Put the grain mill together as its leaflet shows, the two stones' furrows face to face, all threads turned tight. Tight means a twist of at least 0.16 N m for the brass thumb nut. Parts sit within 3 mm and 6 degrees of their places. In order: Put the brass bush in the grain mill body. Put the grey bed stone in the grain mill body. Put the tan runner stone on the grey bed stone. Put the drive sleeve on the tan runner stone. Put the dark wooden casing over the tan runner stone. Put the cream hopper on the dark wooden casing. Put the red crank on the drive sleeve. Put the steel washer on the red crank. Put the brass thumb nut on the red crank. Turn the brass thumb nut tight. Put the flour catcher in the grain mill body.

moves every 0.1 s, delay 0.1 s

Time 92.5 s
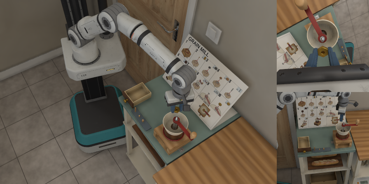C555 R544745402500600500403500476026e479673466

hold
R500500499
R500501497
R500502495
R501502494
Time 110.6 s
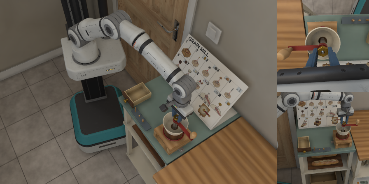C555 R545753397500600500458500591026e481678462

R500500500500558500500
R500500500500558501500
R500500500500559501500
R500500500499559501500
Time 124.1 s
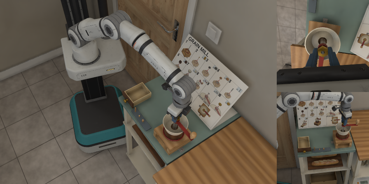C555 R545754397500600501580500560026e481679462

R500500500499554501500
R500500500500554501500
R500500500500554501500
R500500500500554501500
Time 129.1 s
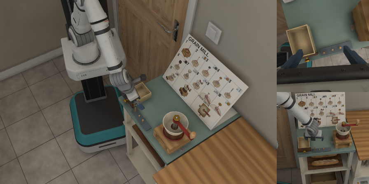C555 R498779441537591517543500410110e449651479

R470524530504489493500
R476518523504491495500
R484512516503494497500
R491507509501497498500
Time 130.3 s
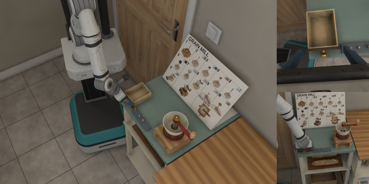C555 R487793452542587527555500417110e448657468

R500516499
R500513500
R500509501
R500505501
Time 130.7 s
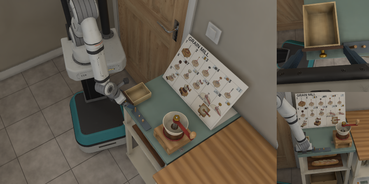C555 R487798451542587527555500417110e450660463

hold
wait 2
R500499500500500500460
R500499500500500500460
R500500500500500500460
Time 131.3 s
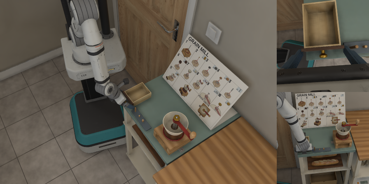C555 R487799451542587527555500417106e450660463

R500500500500500500460
R500500500500500500490
R500500500500500500490
R500497500500500500490
R500491500
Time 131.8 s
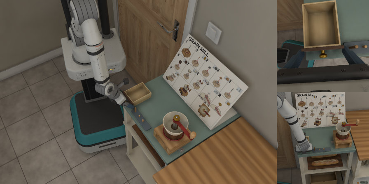C555 R487798451542587527555500417103e450660464

R500480499
R500468497
R501459491
R502454483501501499500
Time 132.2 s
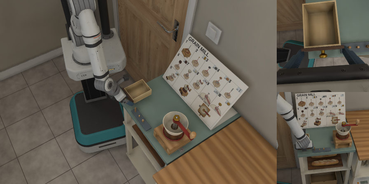C555 R487786450542587527555500416103e446653473

R504455473502502498500
R505462464502502498500
R506470457502502498500
R506478452502502497500
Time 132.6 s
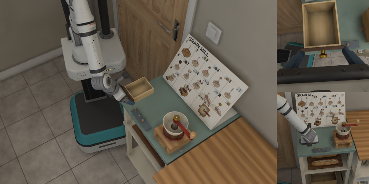C555 R489769435544585528553501415103e442651477

R506484449501502497500
R507488448501502497500
R508489448501502497500
R507489448501503496500
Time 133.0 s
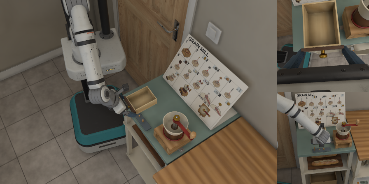C555 R492763413548583529551501414103e443657465

R506489448501503496500
R506489448501502497500
R507492448502502497500
R507496448502503496500
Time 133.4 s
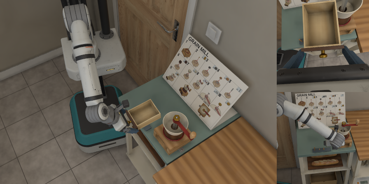C555 R495759391553580530548501412103e444668452

R507507451501503497500
R506522457500502497500
R504537468500502498500
R502547482
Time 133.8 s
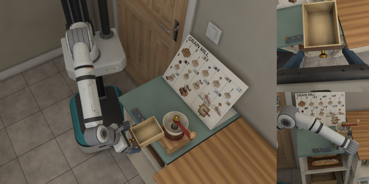C555 R498767372556577529545501411103e445684438

R501552493500501499500
R501554499
R500551501
R500546501
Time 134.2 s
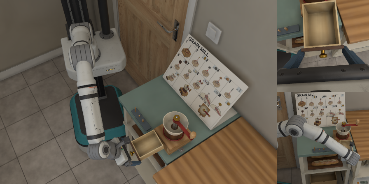C555 R498790370557577529544501410103e447697430

R500536501
R500524501
R499512501
R499504501
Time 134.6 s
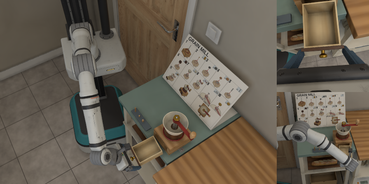C555 R498801370557577529544500410103e447704428

hold
R500499500
hold
R501499501
R503499502
R505499503
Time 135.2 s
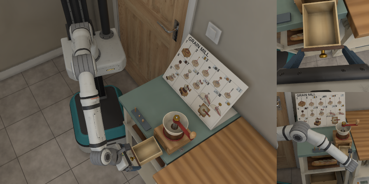C555 R498801371557577529544500410103e448703428

R505499504
R505499503
R504499503
R503500502
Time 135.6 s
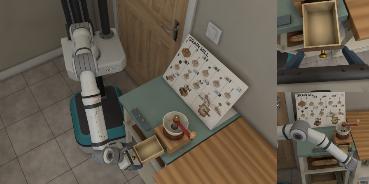C555 R501801372557577529544500410103e449703428

R502502502500500499500
R501502502
R500502503500500500500
R501499503499499502500
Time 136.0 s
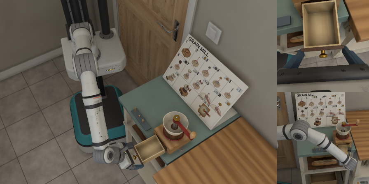C555 R501802373558576529544500410103e449703428

R501497502498498504500
R502496502498498504500
R502496502498499503500
R503496502498498503500
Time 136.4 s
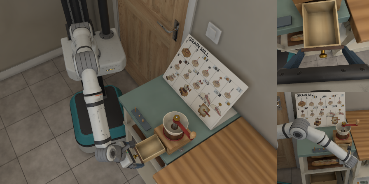C555 R502801373554579528545500411103e450700430

R504496501498497503500
R504497500499496503500
R504497500499496502500
R504497501499497502500
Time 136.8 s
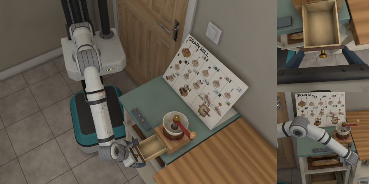C555 R503799373550582528549500413103e452700431

R504497501499497503500
R504497501499497503500
R504497501499497502500
R504497501499497502500
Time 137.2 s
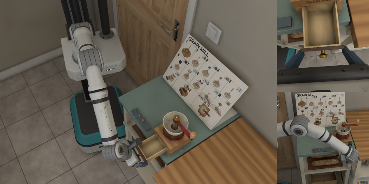C555 R505798373546584528551500414103e454699431

R505497501499497502500
R505498501499497501500
R504497501499498501500
R504497501499498502500
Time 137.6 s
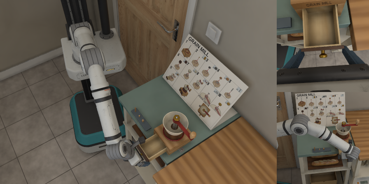C555 R507797373543586528554500416103e456699432

R503497501
hold
hold
R501499500
R505499503
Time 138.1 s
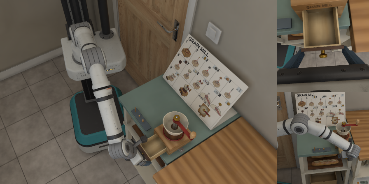C555 R508796373542587527555500416103e457699432

R509500506
R515499510
R520499514
R523499515
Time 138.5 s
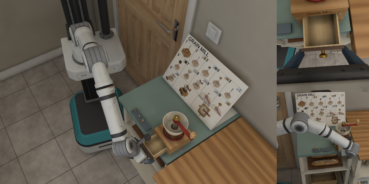C555 R514796377542587527555500416103e460698434

R522500515
R522500515
R521500514
R517500511
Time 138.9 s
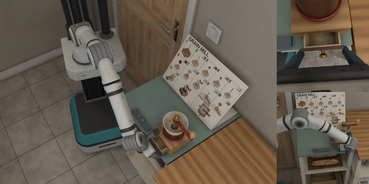C555 R524796383542587527555500416103e465696437

R511501508
R507501505
R506501504
R506501504
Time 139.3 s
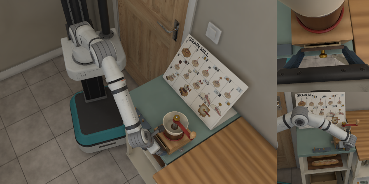C555 R527796386542587527555500416103e467695439

R505501504
hold
R502501502
hold
hold
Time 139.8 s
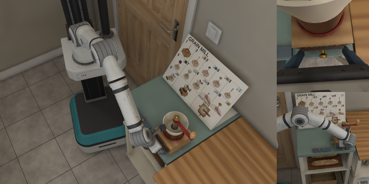C555 R528796386541587527555500417103e468695439

R500500500500500500500
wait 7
R500500500500500500510
hold
hold
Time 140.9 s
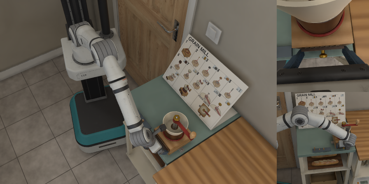C555 R528796386541587527555500417103e468695439

hold
R499499500
R495500497
R488499493501500500500
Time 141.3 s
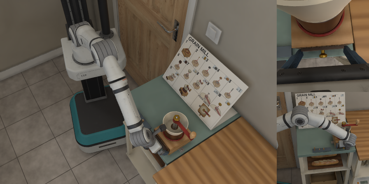C555 R528796386541587527555500417110e467695439

R478490489
R471478487
R471466490
R476463495
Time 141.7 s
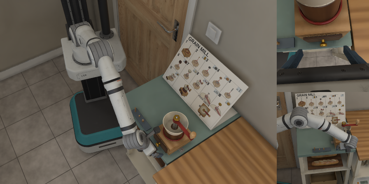C555 R518790381542587528555500417110e461691438

R485471497
R491482498500500500500
R496492499
hold
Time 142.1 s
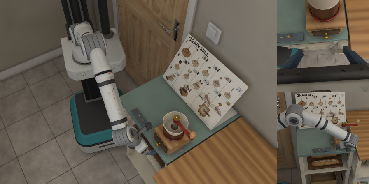C555 R512779380542587528555500417110e457686440

hold
hold
hold
hold
